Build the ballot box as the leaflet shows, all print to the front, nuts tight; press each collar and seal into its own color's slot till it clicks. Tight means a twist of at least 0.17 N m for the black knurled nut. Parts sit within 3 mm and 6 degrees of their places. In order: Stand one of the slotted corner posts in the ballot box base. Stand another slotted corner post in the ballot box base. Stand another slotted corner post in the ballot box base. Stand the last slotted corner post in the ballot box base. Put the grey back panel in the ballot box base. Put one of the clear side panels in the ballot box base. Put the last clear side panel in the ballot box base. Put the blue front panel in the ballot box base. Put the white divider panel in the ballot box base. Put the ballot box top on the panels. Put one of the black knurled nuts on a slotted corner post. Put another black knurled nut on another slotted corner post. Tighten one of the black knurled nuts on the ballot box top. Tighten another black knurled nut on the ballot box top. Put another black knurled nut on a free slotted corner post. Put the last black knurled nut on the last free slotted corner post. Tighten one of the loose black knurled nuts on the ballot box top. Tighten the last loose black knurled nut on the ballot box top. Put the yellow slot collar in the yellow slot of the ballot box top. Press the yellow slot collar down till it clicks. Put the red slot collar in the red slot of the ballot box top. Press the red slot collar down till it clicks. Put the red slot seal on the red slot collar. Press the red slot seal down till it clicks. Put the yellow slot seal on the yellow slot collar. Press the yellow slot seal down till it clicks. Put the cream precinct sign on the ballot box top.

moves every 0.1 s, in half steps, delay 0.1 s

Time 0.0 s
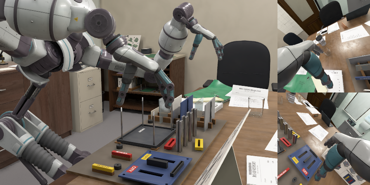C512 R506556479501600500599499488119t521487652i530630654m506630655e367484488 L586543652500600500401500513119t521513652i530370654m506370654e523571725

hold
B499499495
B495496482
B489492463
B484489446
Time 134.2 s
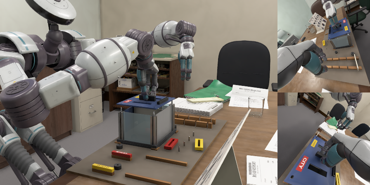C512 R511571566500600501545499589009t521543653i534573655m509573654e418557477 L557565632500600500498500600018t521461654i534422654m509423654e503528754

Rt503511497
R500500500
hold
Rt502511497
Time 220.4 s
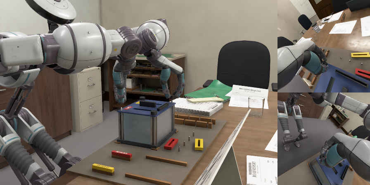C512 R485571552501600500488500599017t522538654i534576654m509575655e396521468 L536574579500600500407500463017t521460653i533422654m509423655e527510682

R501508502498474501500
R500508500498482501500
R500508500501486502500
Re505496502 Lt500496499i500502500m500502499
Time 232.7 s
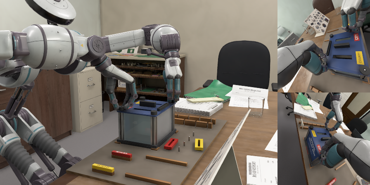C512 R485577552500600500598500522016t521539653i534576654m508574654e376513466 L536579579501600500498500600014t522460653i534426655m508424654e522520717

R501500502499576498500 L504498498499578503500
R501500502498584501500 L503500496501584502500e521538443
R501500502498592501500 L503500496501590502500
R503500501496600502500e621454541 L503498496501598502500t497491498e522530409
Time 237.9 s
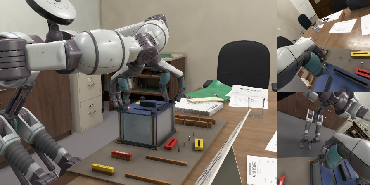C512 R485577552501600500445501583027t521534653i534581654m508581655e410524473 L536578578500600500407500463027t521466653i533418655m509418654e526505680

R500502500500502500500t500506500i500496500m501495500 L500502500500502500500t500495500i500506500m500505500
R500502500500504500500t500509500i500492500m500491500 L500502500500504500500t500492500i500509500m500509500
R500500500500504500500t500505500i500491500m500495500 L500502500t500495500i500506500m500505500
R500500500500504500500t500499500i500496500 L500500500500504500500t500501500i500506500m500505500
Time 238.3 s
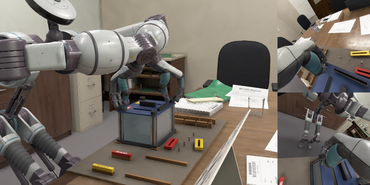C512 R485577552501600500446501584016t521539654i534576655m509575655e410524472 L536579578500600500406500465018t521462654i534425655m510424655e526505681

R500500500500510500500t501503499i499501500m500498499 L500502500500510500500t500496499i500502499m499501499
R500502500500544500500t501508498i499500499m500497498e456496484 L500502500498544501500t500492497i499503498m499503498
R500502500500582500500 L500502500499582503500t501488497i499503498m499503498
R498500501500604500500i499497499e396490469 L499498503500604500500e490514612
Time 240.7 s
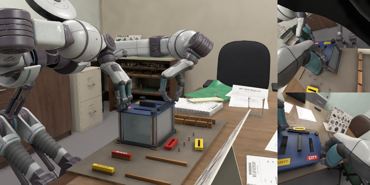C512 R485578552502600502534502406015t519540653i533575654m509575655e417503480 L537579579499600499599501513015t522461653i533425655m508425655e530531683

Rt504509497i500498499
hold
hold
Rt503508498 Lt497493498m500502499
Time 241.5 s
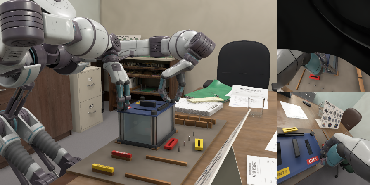C512 R485577552501600501528501404018t519538653i534576654m509576655e419500482 L536579578499600500600501508018t522462653i534424655m508425654e530532680

R500500500499496503500t501500500i500502500m500501500 Li500499500m500499500
R500500500500496500500t501498500i500503500m500503500 L502500499500496500500t500502500i500497500m500497500
R500500500500490500500t501496499i500505500m500507499 L500500500500490500500t500505500i500494500m500494500
R500502500500456500500t501496500i500503501e455502477 L500500500500456500500t500504500e495498545
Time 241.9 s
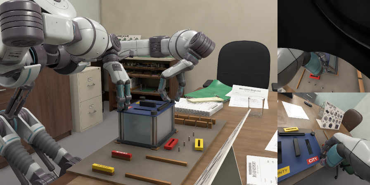C512 R485577552501600501531500405021t520537653i534579654m509578655e419500482 L537579578499600500599501511021t522464653i534422655m508423654e530531680

R498502501500418500500t501498500m500503500 L500500500499418498500t500501500i500497500
R496498500502396499500e380528441 L499498503499396498500e488492611
R496498500502392499500 L497498504498392501500i500501500m501500500e483488615
R498498496502396499500e370544448 L498498501496396502500
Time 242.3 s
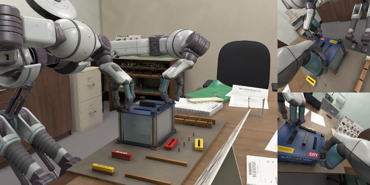C512 R485577553499600500576501436028t521534653i534581655m509582655e406503475 L537579578500600502579499562028t522466653i534418655m508418655e529531694

R498500496504402498500i500501500 L500500500496402500500
R501498497504410498500e398538470 L500498500496412500500
R499500498504418498500 L497500504496420500500
R502498499504424498500 L498500501497424499500e482454545
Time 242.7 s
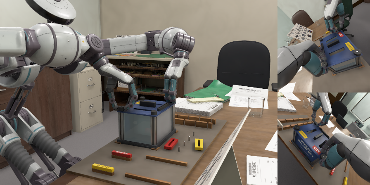C512 R485577552499600498600501503028t521534653i534582655m509582655e381512466 L536579578499600501518499598027t522466653i534419655m509418654e524523714

R502500499504426500500 L498500501497426499500
R501500497504428500500e475518494 L500500500497428499500
R501500497504430500500 L498500501499430498500
R502500499504430500500 L497500499499430498500e499484494
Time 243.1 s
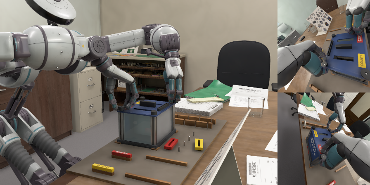C512 R485577552500600499586501551028t521534653i534582655m509582655e375516465 L536579579499600500468499595027t522466653i534419655m509418654e521514718

R502500499503426501500 L499502498499428498500
R502500499503424501500e534520501 L501502497499426498500e506480468
R502500499503420501500 L499500498501420497500
R502500499501416502500e563518507 L497498499501414497500
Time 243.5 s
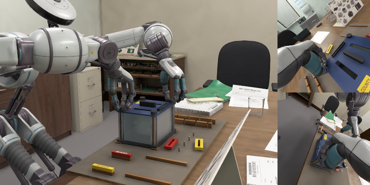C512 R485577552501600499549500587028t521534653i534582655m509582655e381520465 L536579578499600499425499566027t522466653i534419655m509418654e522511712

R502502499501408502500 L499502498502406499500
R503500501501398502500e596516519 L502502499502400499500e514468397
R503502501501392502500 L502502499504394498500
R503500501499392503500e613504536 L501500497505392497500e509476373
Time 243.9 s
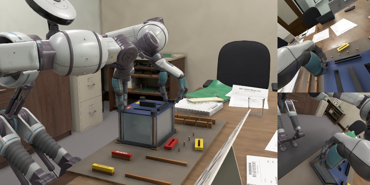C512 R485577552502600500482501598028t521534653i534582655m509582655e398524468 L536579578498600498400499504027t522466653i534419655m509418654e525506694

R502500504499410503500 L499500498505410497500
R502498504499450503500 L497500499505450497500
L498500501
hold
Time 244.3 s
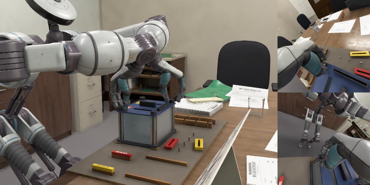C512 R485577552501600500445501584028t521534653i534582655m509582655e410525472 L536579578500600500407500463027t522466653i534419655m509418654e526505681

hold
Rt500501500i500497500m500498500 Lt500498500i500501500m500502500
R502502499498502501500t500505500i500493500m500495500 L500502500500502500500t500495500i500505500m500505500
Rt500508500m500492500 Lt499492500i500508500m500508500
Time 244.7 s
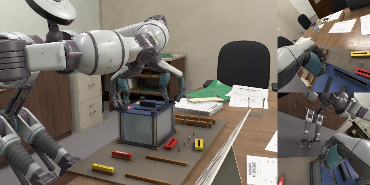C512 R485577552501600500445501584024t521535653i534579655m509580655e410525473 L536579578500600500407500464023t522464653i534420655m509420655e526505680

R500500500500504500500t500510500i500493499m500495500 L501500502500504500500t499495500i500505500m500505500
Rt500501500i500498499m500494500 L500500500500504500500t499501500i500505500
R500500500500510500500t500502499i499496499m500498499 L500500500500510500500t500496499i500501500
R498502501500544500500t501505498i499495499m500497498e459494485 L500502500500544500500t500492498i499502499m499503499e498498546
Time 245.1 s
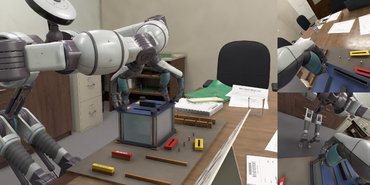C512 R485577552501600499448501586017t521538654i534576655m509575655e410525472 L536579578500600500405500468018t522463654i534425655m510424655e526505681

R497500499500582500500t501510497i499494498m500497497 L500500500500582500500t501488497i499504498m499505498
R497500499500604500500e395488467 L499498503498604501500e491516618
R498500501502608499500t502509498 L500500504498608501500t500489497e487524618
R500498500501602497500t504508498m499496499 L502498504498602501500m500505498
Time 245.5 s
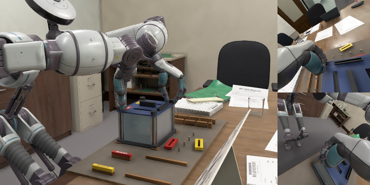C512 R485578552499600498510502599015t519539653i534574654m509575654e392522467 L536579578500600502405499530015t523460653i534426654m509424655e525507700

R500498500503592496500m499497499e416482488 L504498503496594502500e482520591
R500498500503584496500 L504500503496586502500t498491497e482508571
R499498503501578497500 L504498503496578502500
R499500503501574497500 L504498500496574502500
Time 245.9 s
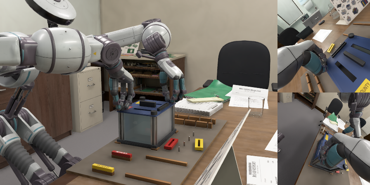C512 R485577552499600499560501580014t521539653i534575654m508574654e381519465 L536579578500600502435499576015t523461653i534426654m509424655e522509712

R499500503501572497500 L504498500496572502500
R499498503501572497500 L504498500496570502500e500524513
R499498503499570498500e504510500 L504498500498570501500e506538504
R501500502499572498500 L504498500498572501500
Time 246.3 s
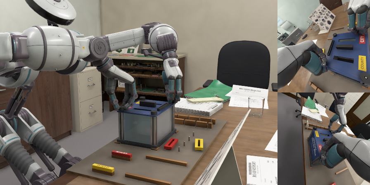C512 R485577552500600500591500541014t520539653i534574654m508574653e375515465 L536579579500600501479499598015t523461653i534426654m509425655e521514717

R502500504500574500500 L504500500499574503500
R502498504498576501500 L504498498499576503500
R502500504497582499500 L504498498501582502500e522544445
R502500504496590500500e597462526 L504498498501592502500t497490497e522534427
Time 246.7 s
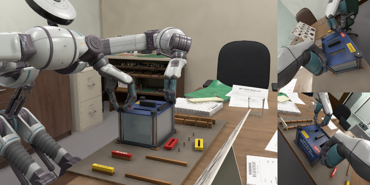C512 R485578552500600502598501482014t520539653i534574654m508574653e384515466 L536579579500600500537500593015t523461653i534426654m509425655e525526711

R501500502496598502500 L503498496501600502500
R504500503496604502500e634452550 L503498496501604502500e521520394
R504500503496608502500 L503500496501608502500
R503498501496608502500e631456567 L502498495503610501500e514502379
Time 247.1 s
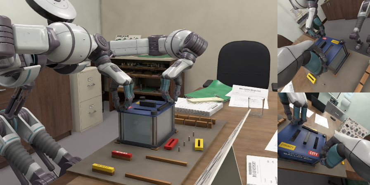C512 R485578552501600503563502422014t520540653i534574654m508574654e407507474 L536579579500600499589501546015t523461653i534426654m509425655e529532693

R503498501495590503500e602444566 L502498495503590501500
R501498502495550503500 L500498496504550500500t496491498
Rt504509498m500498500
R500498500498502501500
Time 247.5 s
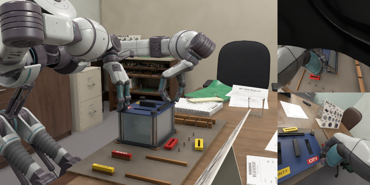C512 R485578553501600502527501404014t520540653i534574654m508575654e419501482 L537579579499600500600501506015t522461653i534426654m509425655e530531680

hold
L499498498
Rt503507498i499496499 Lt498492498i499503499m500503498
Rt501503500i500499500m500499500 Lt499497500i500501500m500501500
R502500499498498501500t500499500i500501500m500501500 L499498498500498500500t501500500i500499500m500499500
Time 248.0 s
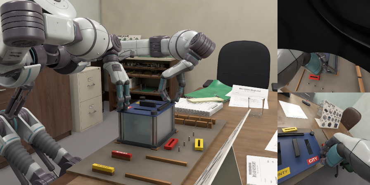C512 R485578553501600501527501404015t520540653i534575655m508575654e420501482 L537579579499600500600501506016t521461653i534426654m509425654e530531679

R502500499500496500500 L499498498500496500500t500501500
R502500499500496500500t500499500i500501500m500501500 Li500499500m500499500
R500500500500496500500i500501500m500502500 L499500498500496500500t500501500i500499500m500499500
R500500500t501498500i500503500m500503500 Lt500502500i500497500m500497500
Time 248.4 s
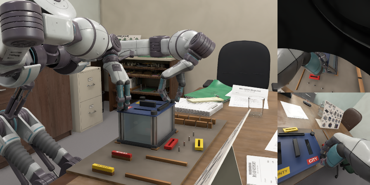C512 R485578552501600501529501404018t520537653i534576655m508576654e419501482 L536579578499600500600501509019t522463654i534424654m509423655e530531680

R500500500501496502500t501496500i500504500m500505500 L502500499500496500500t500504499i500494500m500495500
R500500500501492502500e492496497 L502498499500492500500
R499500498500460500500t500498500i500503500m500503500e462502481 L500500500499460498500t500501500
R500500500500422500500i500502500e422512458 L499500503499422498500
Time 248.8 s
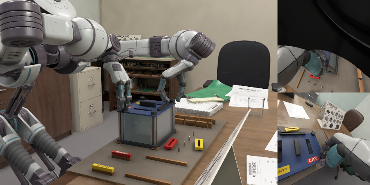C512 R485578552500600501534501406026t521534653i534579655m508580654e418501482 L537579578499600501599501514027t521467653i534419654m509419655e530531680

R497500499502398499500t501500500m501501500e385528443 L500498504498398501500
R496498500502392499500 L496496502498392501500
R496498497504396498500i499501500e369546446 L498498501497396499500e481480610
R499500498504400498500 L498500501496400500500
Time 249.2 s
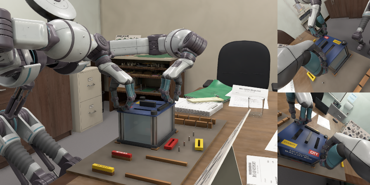C512 R485577553498600500590501457027t521534653i534581655m509582654e394507470 L536579578500600502561498579027t522466654i534418654m509418655e527529703

R499500498504408498500e396540469 L499498503496410500500e474462579
R499500498504418498500 L498500501496418500500
R501498497504424498500 L498498501496424500500
R501500497504426498500e455520491 L497502499497426499500e485456532
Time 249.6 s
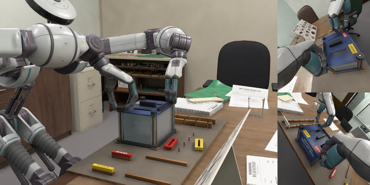C512 R484577552499600499599501515027t521534653i533582655m509582654e379513466 L536579578499600501506499600027t522466654i534418654m509418655e523521715

R502500499504428498500 L500500500497428499500
R502498499504430500500 L497500499499430498500
R501500497504430500500 L498500501499430498500
R504500498503428501500 L499500498499428498500
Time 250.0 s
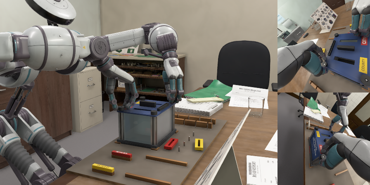C512 R485577552500600499583501555027t521534653i533582655m509582654e375516465 L536579579499600500463499593027t522466654i534418654m509418655e521515717

R502502499503426501500e531520500 L499500498499426498500
R503500501503420501500 L499502498501420497500
R502500499501414502500 L500502500502414499500
R502502499501408502500e580520512 L499500498502408499500e516476419
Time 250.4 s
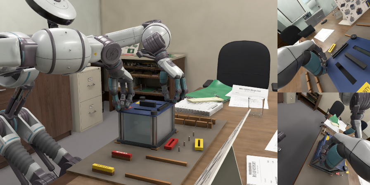C512 R485577552501600499536501593027t521534653i533582655m509582654e384522465 L536579579499600500416499555027t522466654i534418654m509418655e523510709

R502502499501400502500 L501502497502400499500e514468397
R501500502501394502500 L499502498504394498500
R501500502499392503500e612508534 L499500498504392498500e510480375
R503500501500408504500 L499498498505408497500
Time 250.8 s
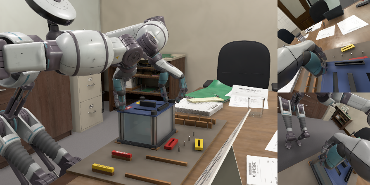C512 R485577552502600500475501597028t522534653i533582655m509582654e398524468 L536579578498600498400498496027t522466654i534418654m509418655e525506694

R504500503498446505500 L500498500505446497500
R501500502497480504500
L498500501
L498500501502500499500
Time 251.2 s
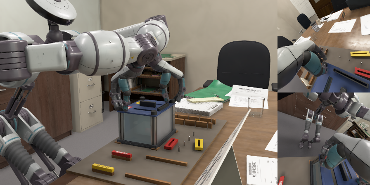C512 R485577552501600500445501583028t521534653i533582655m509582654e411525473 L536579578499600500407499463027t522466654i534418654m509418655e526505681

R500500500500500500500
hold
hold
hold
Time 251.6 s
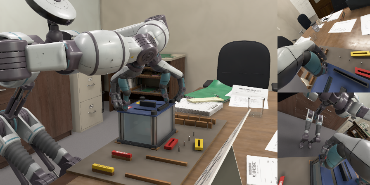C512 R485577552501600500445501583028t521534653i533582655m509582654e411525473 L536579578500600500407500463027t522466654i534418654m509418655e526505680

R498500501500502500500t500501500i500499500m500499500 Lt500497500i500501500m500502500
R500502500t500504500i500496500m500495500 L500500500500502500500t500494500i500504500m500505500
R500502500500504500500t500508500i500492500m500492500 L500500500500504500500t500494500i500507500m500508500
R500500500500504500500t500510500i500490500m500495500 L500500500500504500500t500494500i500510500m500506500
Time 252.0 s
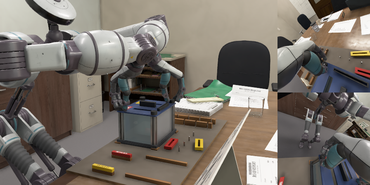C512 R485578552501600500445501584023t522536653i533579655m509579655e410525473 L536579578500600500407500464021t522463654i534420655m509422655e526505680

R500500500500504500500t500499500i500495500m500495500 L500500500500504500500t500500499i500505500m500502499
R500500500500510500500t500502499i500500499m500498499 L500500500500510500500t500497499i499500500m500502499e498494510
R500502500500544500500t501506498i500499499m499497499e456492484 L500502500500544500500t500493498i499501499m500504498e497494548
R499500498500582500500t501511497i499497498m499496498 L500500500500582500500t500489498i499503499m500505499
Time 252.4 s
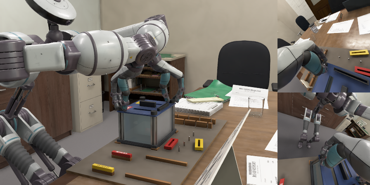C512 R485578552500600499457501590017t521538653i534576655m509575655e407525471 L536579578499600501403500477017t522462654i534425655m509425655e526505684

R497498499500604500500e396488469 L499498503498604501500t500487497i499505498m500506498e491518614
R498500501502608499500i499495498m500496498 L501500502498608501500
R498498501501600497500i499495499e401480480 L501498502498602501500t500489497e486530607
R498498501501592497500t502509498 L504498503496592500500e481514592
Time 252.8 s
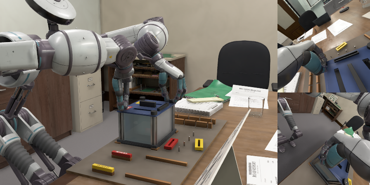C512 R485578552499600498527502596015t520539653i534575654m509574654e388522466 L536579578500600502412499547016t522461654i533425654m509425655e524509705

R499498503501586497500 L503498501496584502500
R499498503503580496500 L503498501496578502500e487516555
R498498501501574497500 L503500501496576502500
R498498501501572497500e472476503 L503498501496572502500
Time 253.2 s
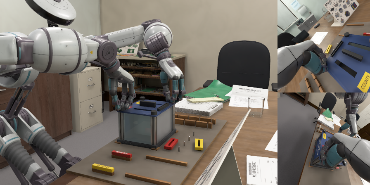C512 R485578552499600500570501571015t520539653i533574654m509574654e379518465 L536579578500600502444499583016t523461654i533425654m509425655e522510714

R501500502499570498500e487486500 L503498501496570502500
R499498503499570498500e504514498 L504498498498570501500
R499500503499572498500 L504498498499572503500
R501500502499576498500t504509498 L504498498499574503500e516558479
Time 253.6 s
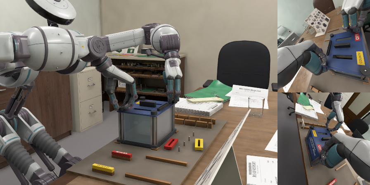C512 R485578552499600501597501524015t520540653i533575654m509574654e376518465 L536579579501600501497499600016t523461654i533425654m509425655e522517717

R502498504499576498500 L502498499499576503500t498489497m500505498
R502498504497582499500 L502500499499584503500
R501500502498590501500e597462526 L504498498501592502500e525538428
R502500504498600501500 L503498496501598502500
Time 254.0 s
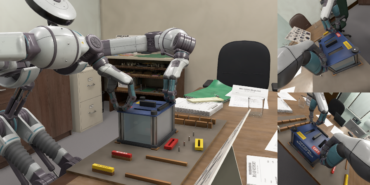C512 R485578552500600502594501467015t520539653i533575654m509574654e389514467 L536579579500600500552500585016t523461654i533425654m509425655e526528708

R502498504496606500500e633454548 L501498497501604502500e521518394
R504500503496608500500e637460557 L501500497501608502500
R504498503496608502500e628454566 L501498497503610501500
R501498502496590502500e598444563 L500498496503590501500
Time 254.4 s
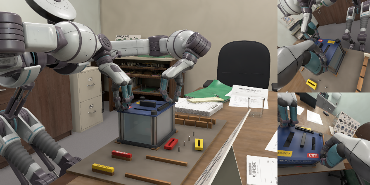C512 R485578552501600503547502412015t520539653i533575654m509574654e413506477 L537579579499600498596501528016t523461654i533425654m509425655e530531687

R501498502495550503500 L500498496504550500500
Lt497489497i500505499
L499498498502502499500
Rt505509498
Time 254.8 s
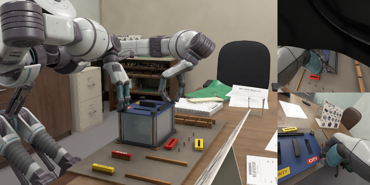C512 R485578553501600501527501404015t520540653i533575655m509574654e420501482 L537579578499600500600501506016t523461654i534425655m509425655e530531680

hold
Rt504507498i499496499m500497499 Lt497491498i499503499m500504499
Rt501503500i500498500m500499500 Lt499497499i500501499m500502499
R502498499500498500500t499500500i500500499m500501500 L499498498500498500500t501500500i500499500m500500499
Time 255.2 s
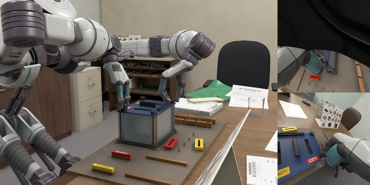C512 R485578553501600501527501404015t521539653i533575655m509575654e420501483 L537579578499600500600501506016t522461654i534425654m509425655e530531680

Rt499499500i500501500 L499498498500496500500t500501500m500499500
R502500499500496500500m500501500 Li500499500m500499500
R500500500500496500500t500499500i500501500m500501500 L500500500500496500500t499501500i500499500m500499500
R500500500500496500500t500498500i500503500m500503500 Lt499502500i500497500m500497500
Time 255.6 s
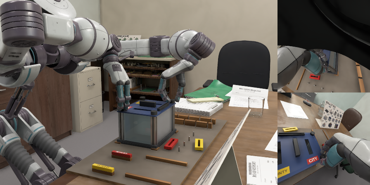C512 R485578552501600501529501404018t520537653i534576655m509576654e419501482 L536579578499600500600501509020t523464654i535423654m509423655e530531680

Rt501495500i500505500m500506500 L500500500500496500500t499505499i500495500m500494500
R500500500500492500500t501496500m500507500 L500500500500492500500t499504499
R500500500500460500500t501498500m500504500e461502479 L501500502500460500500t499501499i499497500
R500500500500422500500m500501500e417510458 L501500502500422500500e492498580
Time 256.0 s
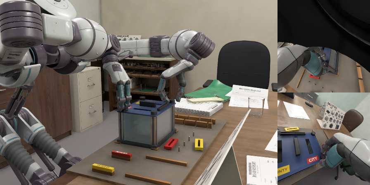C512 R485578552500600501534501406028t521533653i534581655m509582654e419501482 L537579578499600500599501514029t522467653i535419654m510418655e530531681

R497498499502398499500t500501500 L499498503500398500500
R496498500502392499500e368538440 L498496501497392499500m500501500e482484613
R496500497502396499500 L498500501497396499500
R499500498504400498500e379544459 L498498501496402500500e477466594
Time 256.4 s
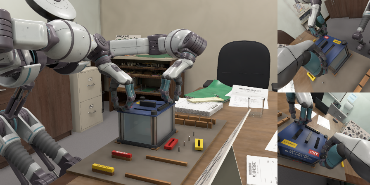C512 R485578553499600499590501457027t521534653i534581655m509582654e394507470 L537579578500600502561498579028t522466653i534418655m509418655e527528703

R501500497504408498500 L498500501496410500500
R501498497504418498500 L498498501496418500500
R499500498504424498500e440526487 L498500501496422500500e483460546
R502500499504426500500 L500500500497426499500
